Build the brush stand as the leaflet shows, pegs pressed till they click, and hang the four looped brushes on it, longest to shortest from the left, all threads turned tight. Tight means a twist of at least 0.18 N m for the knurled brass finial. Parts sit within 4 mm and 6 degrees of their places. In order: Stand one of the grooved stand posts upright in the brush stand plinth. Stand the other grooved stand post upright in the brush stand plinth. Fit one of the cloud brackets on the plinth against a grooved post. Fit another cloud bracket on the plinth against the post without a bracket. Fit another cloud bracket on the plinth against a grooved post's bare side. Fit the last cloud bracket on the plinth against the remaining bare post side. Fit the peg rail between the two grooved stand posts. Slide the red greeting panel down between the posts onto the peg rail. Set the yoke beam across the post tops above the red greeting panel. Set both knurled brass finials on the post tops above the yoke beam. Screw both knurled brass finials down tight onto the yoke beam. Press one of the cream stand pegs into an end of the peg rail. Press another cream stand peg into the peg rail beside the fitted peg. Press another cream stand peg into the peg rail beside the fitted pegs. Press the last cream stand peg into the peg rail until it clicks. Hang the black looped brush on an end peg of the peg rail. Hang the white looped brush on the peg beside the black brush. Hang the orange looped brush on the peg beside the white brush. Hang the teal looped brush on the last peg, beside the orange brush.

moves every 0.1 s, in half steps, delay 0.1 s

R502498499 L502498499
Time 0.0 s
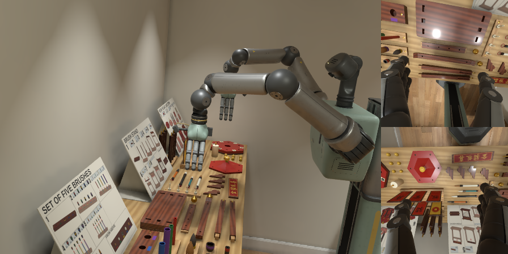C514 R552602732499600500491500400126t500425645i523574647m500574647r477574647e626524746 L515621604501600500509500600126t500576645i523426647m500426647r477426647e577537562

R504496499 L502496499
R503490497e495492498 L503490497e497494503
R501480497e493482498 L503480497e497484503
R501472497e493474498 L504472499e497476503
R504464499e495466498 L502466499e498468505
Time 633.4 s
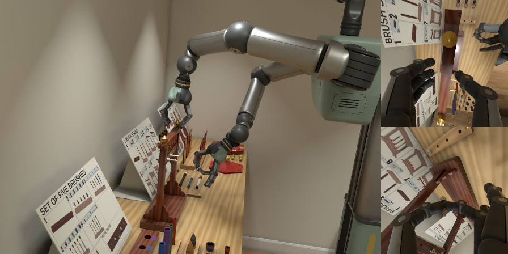C514 R519644639428569492562559448000t500489628i523579644m500507630r477578644e588548710 L491593626488599502598512485038t500529645i523473647m500473647r477473647e541504565

R505468462508498538500e490560457 L502498495
R491464459510498543500e487574438
R477458457513498546500e494584427
R470454454515500552500e506592419
R457448448516502560500e517598410
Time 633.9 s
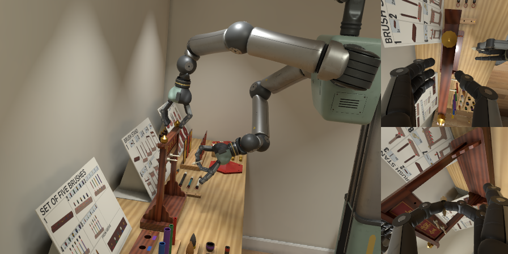C514 R516633629409540495538581455000t500489628i523578645m500507630r477578645e587564699 L491593626488599502598512485038t500529645i523473647m500473647r477473647e541504565

R447442445518502566500e523594402
R454448453517502558500e524572416
R467460463514500544500e520552435
R486480480509500524500e512526463
R496492491504500509500t500504498i500499500m500493496
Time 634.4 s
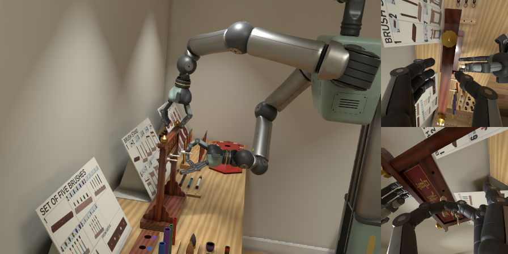C514 R505620618400496498497594466000t500489628i523578645m500507630r477578645e592584678 L491593626488599502598512485038t500529645i523473647m500473647r477473647e541504565

hold
Rt500502499i500501499m500496498r500502499
Ri500505498r500504498
Ri500507497r500506497
R503500497i500506497r500506497
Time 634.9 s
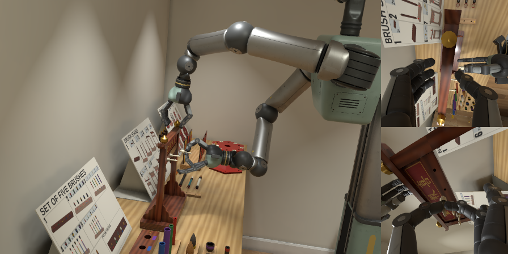C514 R504620617400494498495594467000t500489628i523580644m500507631r477580644e592585676 L492593626488599502598512485038t500529645i523473647m500473647r477473647e541504565

R503500497
hold
Ri500502499r500502499
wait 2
R499498496499500498500 L502508495
R493498498499498496500e503498507 L502524489499502498500
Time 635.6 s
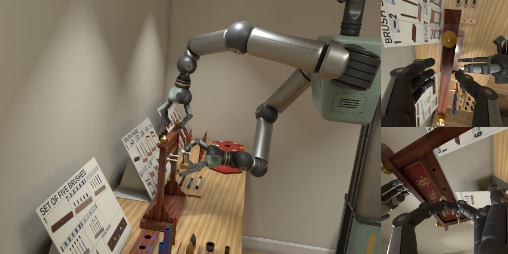C514 R505620617400494498495594467000t500489628i523586641m500507631r477586642e593586676 L491593626488599502598512485038t500529645i523473647m500473647r477473647e541504565

R487500499500496494500e503496514 L504536488
R483502500499496492500e501492519 L503538492m500501500r500501500
R480498499499496492500e500492517 L503528497t500496500i500504500m500504500r500504500
R485498499499496492500e502494516 L503512497t500495500i500505500m500506500r500506500
R494498500e502496512 Lr500506500
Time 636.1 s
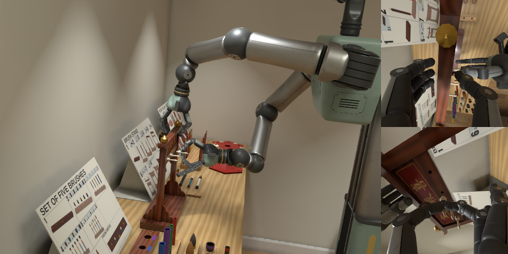C514 R500621617400500496501594466000t500489628i523586641m500507631r477586641e593585679 L492601625489599502598511484037t500529645i523474647m500474647r477474647e540509565

R499498498499498498500 Lt500495500i500505500m500506500r500506500
Lt500495500i500505500m500506500r500506500
Li500505500m500506500r500506500
Lt500498500i500505500m500506500r500506500
Lt500499500i500501500m500502499r500502499
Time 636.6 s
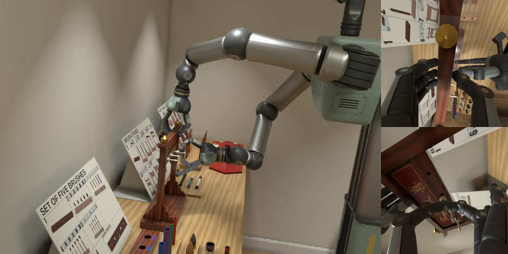C514 R499621617400502494504594465000t500489628i523586641m500507631r477586641e594584681 L492601625489599502598512484023t500523645i523481647m500482647r477482647e540509564

Lt500488496i500505498m500506497r500506497
R501498497 Lt500478491i500509497m500510496r500510496
R497498499 Lt500471487i500513495m500514495r500514495
R495498498 Lt500473487m500514495r500514495
R493498498 Li500514495m500515495r500515495
R493498498 Lm500515494r500515494
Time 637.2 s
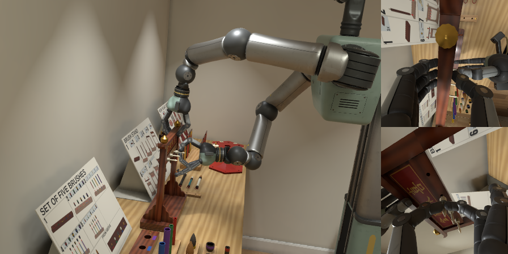C514 R498621617400502494504594465000t500489628i523586641m500507631r477586641e593584681 L492601625489599502598511484020t500520644i523483646m500483647r477483647e540509564

R492498501
R491498499
R489498500m500495497
R489498500i500498501m500494497r500499500 L507496497
R487496501t500503500i500496502r500498501 L511496496
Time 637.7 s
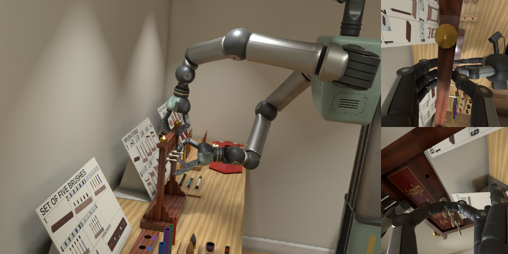C514 R496621618400502494504594465000t500489628i523586641m500507630r477586641e593584681 L491601625488599502598512484020t500520644i523482647m500482647r477482647e540509564

R485496501t500504500i500495502m500493497r500496502
R484496502t500504500i500495503m500492496r500495502 L511496496
R484498502t500505500i500496502m500491496r500495502 Lt500477489i500516493m500518493r500518493
Rt500505499i500497502r500496502 L514496497
R487496501 L512498498
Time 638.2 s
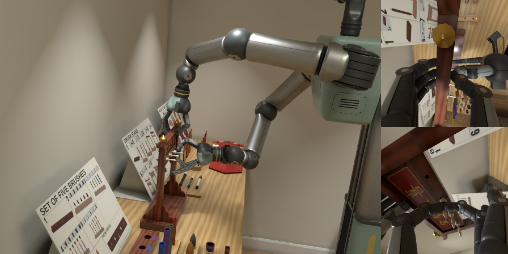C514 R495621618400502494504594465000t500489627i523580644m500507629r477580644e592584681 L491601625488599502598513484020t500518644i523480647m500480647r477480647e540509564

R491496499r500498501
R496496500 L507496497
R499496498
R501498497 L506496498
R503498497
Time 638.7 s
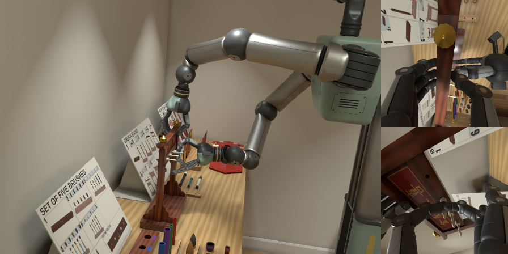C514 R496621618400502494504594465000t500489627i523578645m500507629r477577645e593584681 L491602625488599502598512484020t500518644i523481646m500481647r477481647e540509564

R503496497 L505496496
hold
hold
hold
R499498498
R497498499
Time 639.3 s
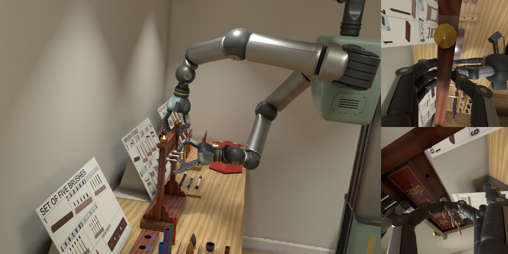C514 R496621617400502494504594465000t500489628i523578645m500507630r477577645e593584681 L491602625489599502598512484020t500519644i523481646m500481647r477482647e540509564

R493496498 L506496498
R491496499 L507496497
R494496500
R494494500
R494496502
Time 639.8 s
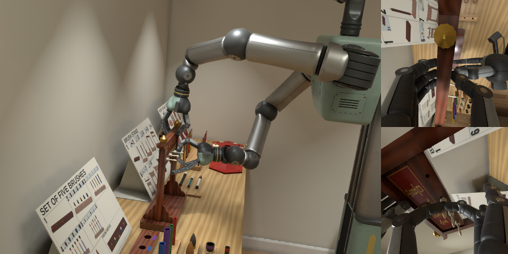C514 R496621617400502494504594465000t500489627i523578645m500507630r477577645e593584681 L491602625488599502598512484020t500519644i523481646m500481647r477481647e540509564

hold
R494498502
R494500502
R494500500
R493500498
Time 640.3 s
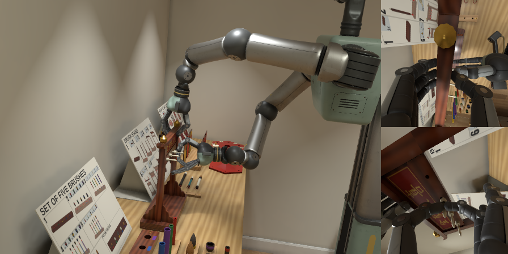C514 R496621618400502494504594465000t500489627i523578645m500507629r477577645e593584681 L491602625488599502598512484020t500519644i523481646m500481647r477481647e540509564

hold
R494498496
R494496496
hold
R493494498
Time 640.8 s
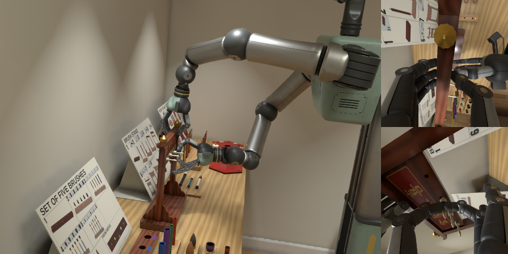C514 R496622617400502494504594465000t500489627i523578645m500507629r477577645e593584680 L491602625488599502598512484020t500519644i523481646m500481647r477481647e540509564

R494492500
hold
R494494500
R492496501
L509496496
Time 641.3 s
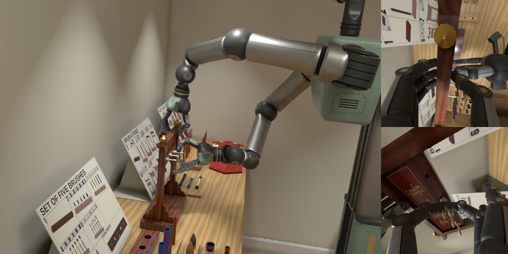C514 R496621617400503494504594465000t500489627i523578645m500507629r477577645e593584681 L491601625488599502598512484020t500519644i523481646m500481647r477481647e540509564

R487496501 L511496496t500478490i500517494
R485496501
R484496502 L512496498
R482496503
L514498497
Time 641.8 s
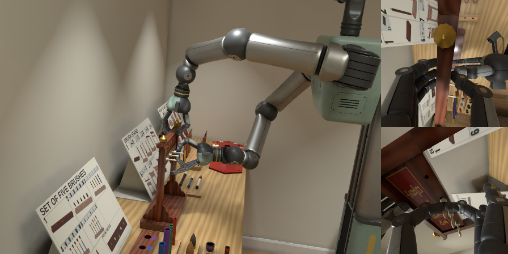C514 R495621618400502494504594465000t500489626i523578645m500507629r477577645e593584681 L491601625488599502598512484020t500518644i523481646m500481647r477481647e540509564

hold
R489496500 L512496498
R496496500 L509496496t500479491i500518493m500520493r500520493
R497496499 L507498497
R500496500 L506496498
R502496499
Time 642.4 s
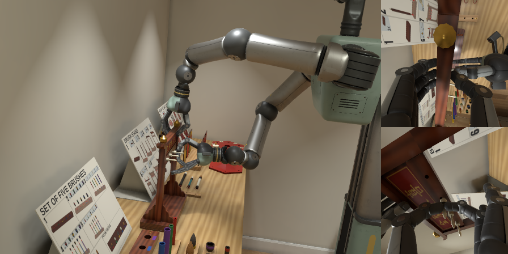C514 R496621617400502494504594465000t500489627i523578645m500507629r477577645e593584681 L491601625488599502598512484020t500519644i523481646m500481647r477481647e540509564

R503496497
L505498496
hold
Lt500476489i500516494m500517493r500517493
hold
hold
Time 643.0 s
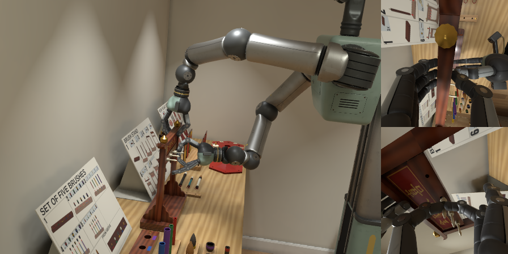C514 R496621617400502494504594465000t500489628i523578645m500507630r477577645e593584681 L492601625489599502598511484020t500520644i523482646m500482647r477482647e540509564

hold
R496496500
R493496498 L506498498
R491494499
R494492500 L507498497
R494492502
R495494504
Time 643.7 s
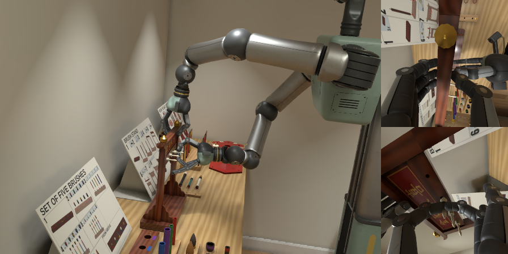C514 R496621617400503494504594465000t500490627i523578645m500507629r477577645e593584681 L491601625488599502598512484020t500519644i523482646m500482647r477482647e540509564

R493496505
R493498505
R494500502
R494502500
R495502498e488496492
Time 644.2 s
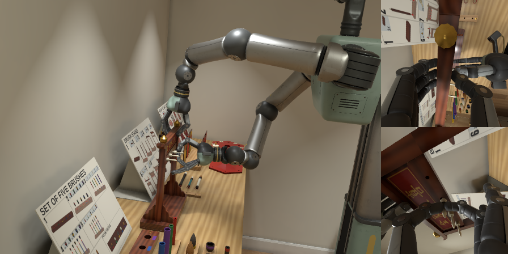C514 R496622618400502494504594465000t500490627i523578645m500507629r477577645e593584681 L491601625488599502598512484020t500519644i523482646m500482647r477482647e540509564

R494500496e488496492
R492498495
R493494494
R493492494
R494490496
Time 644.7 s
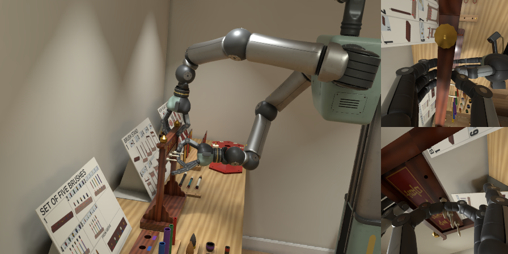C514 R496622617400502494504594465000t500489627i523578645m500507629r477577645e592584680 L491601625488599502598512484020t500519644i523482646m500482647r477482647e540509564

R493488498
R494490500
R494490502
R493494503 L509498496
R490498502
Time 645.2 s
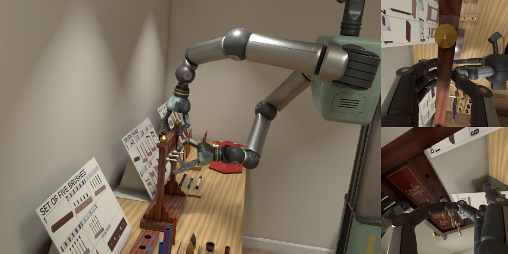C514 R496621617400503494505594465000t500489627i523578645m500507629r477577645e592583681 L491601625488599502598512484020t500519644i523482646m500482647r477482647e540509564

R487498501 L509498496
R484496502 L511498496
R482496503 Lt500478490m500518493r500518493
R482496503
hold
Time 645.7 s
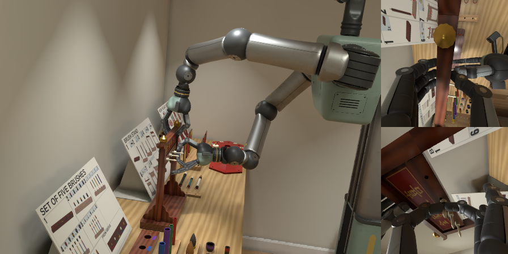C514 R495622618400502494504594465000t500489626i523578645m500507629r477577645e592583680 L491601625488599502598512484020t500518644i523481647m500481647r477481647e540509564

hold
R489494500
R496494500 L509498496
R497494499 L507498497
R499496498 L506498498
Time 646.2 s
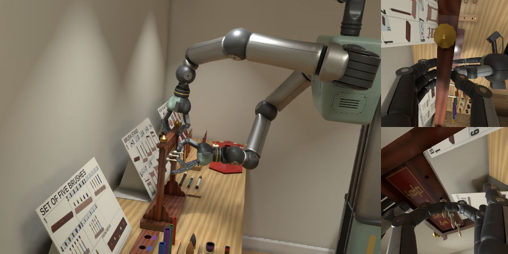C514 R496621618400502494504594465000t500489627i523578645m500507629r477577645e592584681 L492601625488599502598512484020t500519644i523481647m500481647r477481647e540509564

R502496499
R504496499 L503498497
hold
hold
hold
R505498496
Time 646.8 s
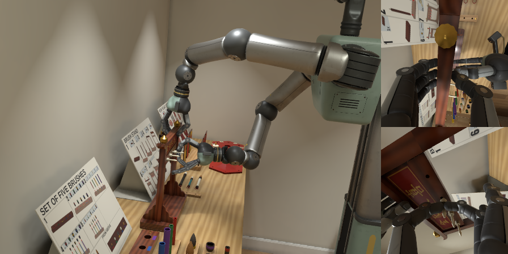C514 R496621618400502494504594465000t500489628i523578645m500507630r477577645e593584681 L491601625489599502598511484020t500520644i523482646m500482647r477482647e540509564

R511496496500502500500
R509494496501508502500e510516481
R505494496501514504500e515526466
R503496497501512502500
hold
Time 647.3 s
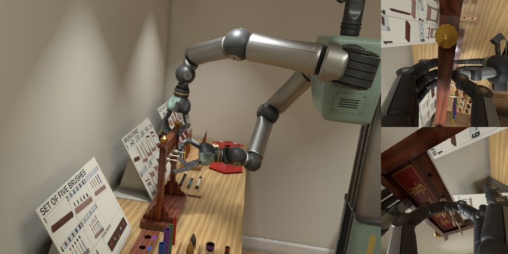C514 R497621617400501500501594465000t500489628i523578645m500506630r477577645e595587677 L492601625489599502598511484020t500520644i523482646m500482647r477483647e540509564

hold
hold
hold
hold
L503496497
R502500499e510506498
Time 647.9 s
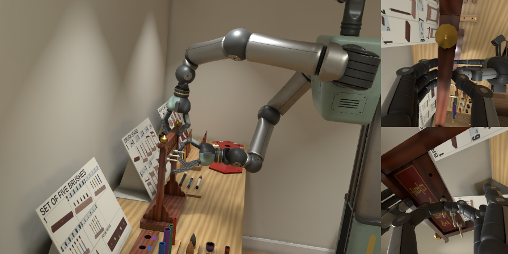C514 R497621617400501502500594465000t500489628i523578645m500506630r477577645e595588676 L492601625489599502598511484020t500520644i523482646m500482647r477483647e540509564

R502500499501500502500e514510497 L504496499501500502500
R502498499e512508498
R499496498t500506497e506504498
R496498500 L503496497
R494498500
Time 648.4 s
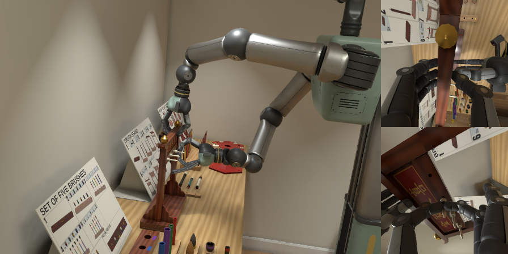C514 R497621618400501502500594466000t500489628i523578645m500507630r477577645e598589676 L492601625488599502598512484020t500520644i523482646m500483647r477483647e540509564

R492496501
R489496500
R489496500 L507496497
R487496501
R485496501 L509496496
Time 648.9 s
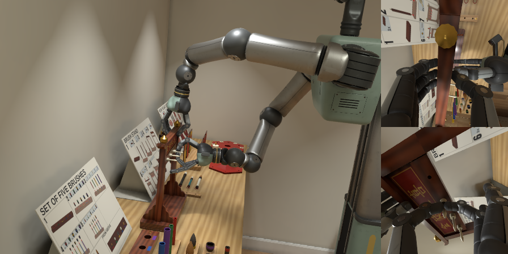C514 R495621618400501502500594465000t500490628i523578645m500507630r477577645e598589675 L492601625488599502598512484020t500520644i523482646m500482647r477482647e540509564

R485496501 L511496496
R485496501
R487496501 L512496498
R487496501
R491496499 L512496498
R496496500 L509496496
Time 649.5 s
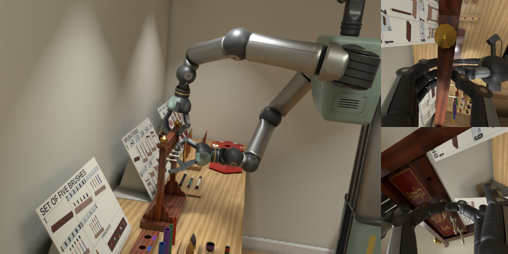C514 R494621618400501502500594465000t500490627i523578645m500507629r477577645e597589675 L492601625487599502598513484020t500519644i523482647m500482647r477482647e540509563

R499496498 L507496497
R501496497 L506496498
R503496497
R506498498 L504496499
R507498497
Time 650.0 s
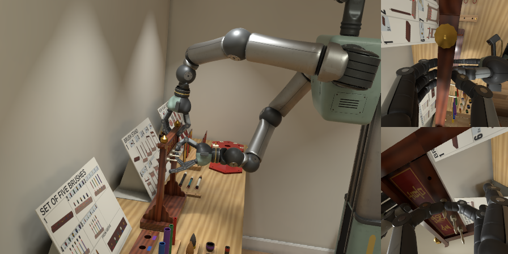C514 R495621618400501502500594465000t500490628i523578645m500507630r477577645e597589675 L492601625488599502598512484020t500520644i523482646m500482647r477482647e540509564

hold
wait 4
R504496499
hold
hold
Rt500503498m500494497
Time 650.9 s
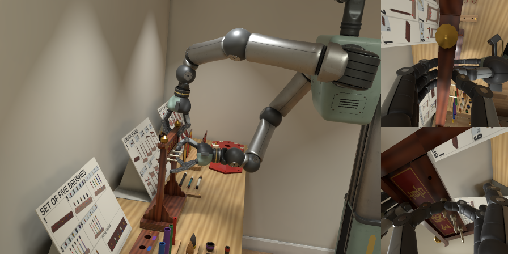C514 R495621618400500502500594466000t500490628i523578645m500507631r477577645e598589676 L492601625488599502598512484020t500520644i523483646m500483647r477483647e540509564

Rt500501499m500498499
Rt500499500m500501500
hold
R502498499t500499500
Rt500499500m500501500
Rt500496500m500503500
Rt500492500i500508496m500508500r500508496
Rt500491500i500514492m500510499r500516491
Rt500494500i500514492m500507499r500517491
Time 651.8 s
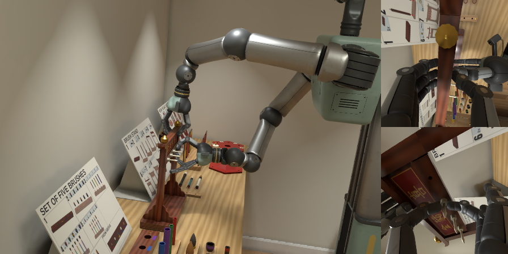C514 R495621618400500502500594466011t500484629i523582644m500513631r477581644e598589676 L492601625488599502598512484020t500520644i523483646m500483647r477483647e540509564

Ri500513492m500503500r500516490
Ri500511492r500511492
R506498498r500507494
R524498495
R545500494501500497500t500503501i500504496m500498500r500503497
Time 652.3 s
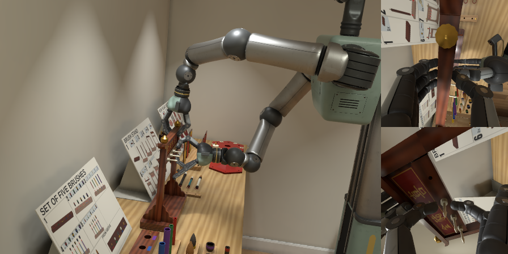C514 R496621618400500502500594466021t500480628i523599632m500518631r477600631e598589676 L492601625488599502598512484020t500520644i523483646m500483647r477483647e540509564

R567510507500496483500t500502500m500498499r500501499
R579522523500494466500t500504499i500500499m500495498r500498502
R581538544501490451500t500499500i500503497m500499500r500501500
R572546556501488440500t500501499i500503497m500497499r500499501
R548542554500488444500t500500501i500505495m500501501r500501499e516422605
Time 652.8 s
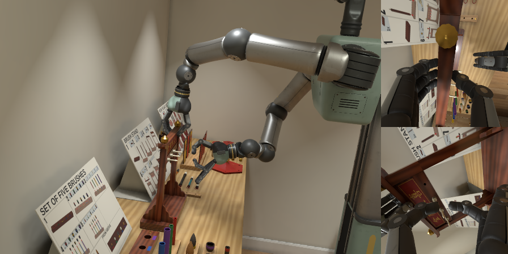C514 R514628625405530497529590467015t500482628i523598633m500515630r477602630e606586690 L492601625488599502598512484020t500520644i523483646m500483647r477483647e540509564

R523534545499490453500t500501500m500499500e503424582
R514532542501492457500t500501501i500504496m500501501
R502528540502492461500
R484526542501492463500
R471526541500492466500
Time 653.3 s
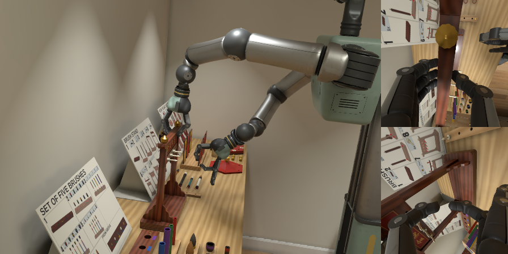C514 R519638637424565490564571471015t500483629i523598634m500515630r477601631e610568711 L492601625488599502598512484020t500520644i523483646m500483647r477483647e540509564

R465526543501492468500 L503496497
R452528548501492463500i500504496
R432534558501490457500
R423532563502490454500
R433528553502492459500
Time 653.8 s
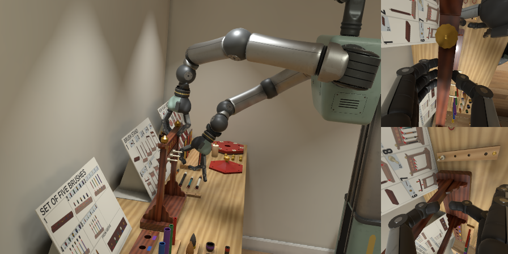C514 R505647651450586486586546478015t500483629i523597634m500515630r477601631e599562710 L492601625488599502598512484020t500520644i523483646m500483647r477483647e540509564

R440524544500494466500i500504497
R452530537501494470500 Li500516493m500516494
R466544528502494478500
R479556517501496487500i500504496
R490552508i500504497
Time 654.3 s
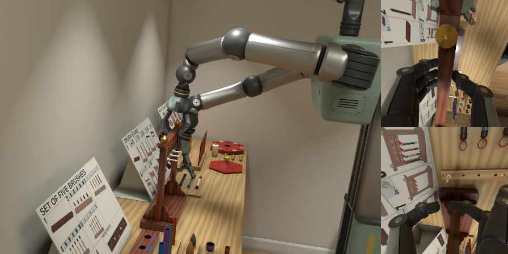C514 R492658661476596484596521483015t500483629i523599632m500515630r477601631e577559693 L492601625488599502598512484020t500520644i523483646m500483647r477483647e540509564

R499536503
R504518500
R504504499
hold
hold
R504514500500502500500
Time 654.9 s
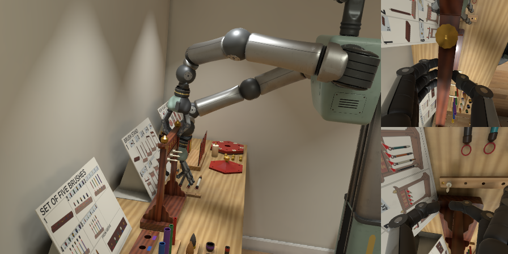C514 R491665662478596484597520484015t500483629i523603629m500515630r477601631e573561685 L492601625488599502598512484020t500520644i523483646m500483647r477483647e540509564

R505532502
R505540502
R504538499
R504538499500500500500
R506536498
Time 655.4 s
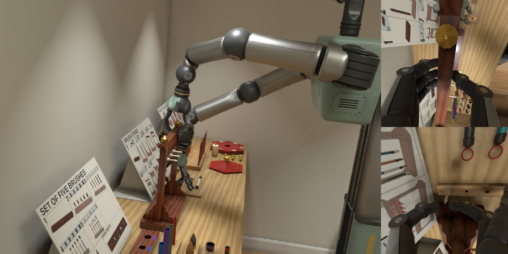C514 R491673663478596484597520483015t500483629i523603629m500515630r477601631e571564679 L492601625488599502598512484020t500520644i523483646m500483647r477483647e540509564

R505520496
hold
hold
Rt500502500m500498500
Rt500505500m500495500
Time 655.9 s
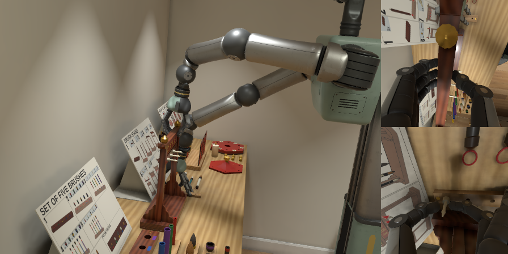C514 R491679663478596484597519483015t500483629i523604628m500515630r477601631e568565669 L492601625488599502598512484020t500520644i523483646m500483647r477483647e540509564

hold
Rt500505500m500495500
Rt500504500m500495500
Rt500504500m500495500
Rt500499500m500499500
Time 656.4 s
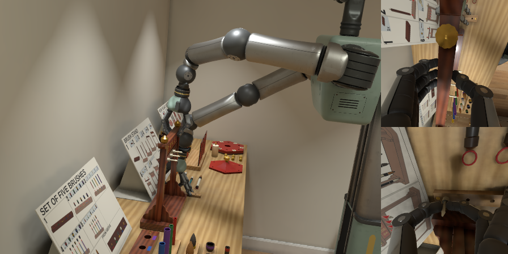C514 R491679663478596484597519483004t500488629i523603628m500510631r477601631e568565669 L492601625488599502598512484020t500520644i523483646m500483647r477483647e540509564

Rt500501498i500498502m500497498r500501499
Rt500503497i500494505m500493496r500498502
Rt500505496m500491495r500494504
Ri500494505m500492495r500493506
Rt500505497i500494505m500491495r500493505
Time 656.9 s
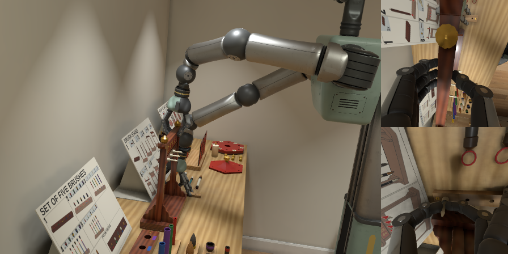C514 R491679663478596484597519483002t500489629i523602630m500509630r477598633e568565669 L492601625488599502598512484020t500520644i523483646m500483647r477483647e540509564

Ri500494505r500493505
Ri500494505r500493504
Ri500494505r500493504
R501494497i500494505r500494504
R501488497t500504498r500493504
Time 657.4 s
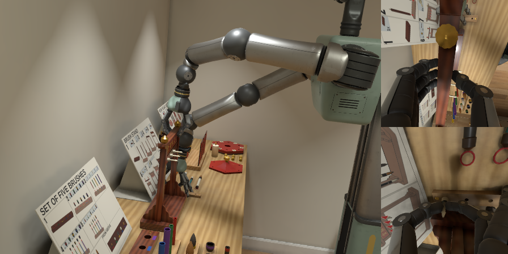C514 R491679663479596484597518483001t500490628i523601631m500508630r477587641e568565669 L492601625488599502598512484020t500520644i523483646m500483647r477483647e540509564

R501480497
R503460497i500494505r500498501
R505440496i500494505r500499500
R516434492500502506500t500505498i500493505r500499500e540494577
R525432486500502511500e557508577
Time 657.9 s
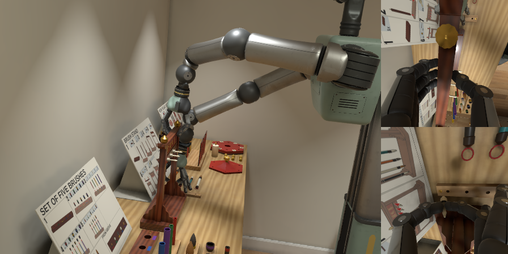C514 R491671663478596484597520483000t500490628i523594636m500507630r477581644e572563681 L492601625488599502598512484020t500520644i523483646m500483647r477483647e540509564

R530432484499502515500r500497501e563510570
R539434479499504520500t500504498i500497502
R547438472498504524500i500497502
R556434466498504529500
R564424459498506535500
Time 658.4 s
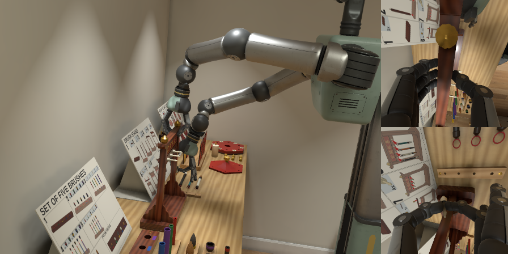C514 R499654658463591485592534480000t500490628i523588641m500507630r477578645e591565702 L492601625488599502598512484020t500520644i523483646m500483647r477483647e540509564

R574416453497506537500
R576412452498506539500
R566420454498506539500
R551434455498506539500e571516514
R536444459498506539500e566538492
